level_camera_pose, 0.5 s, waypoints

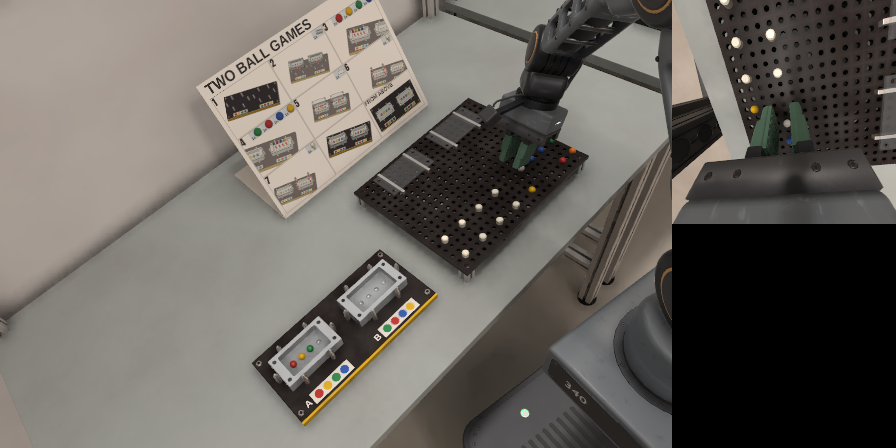R 188 697 643, -28 93 -25, -66 0 75, 17. Base. Camera 751, -15 78 60, 98 19 0
R547674411472593475434500575017 B500500500

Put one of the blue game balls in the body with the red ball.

R555678417472593475434500575017
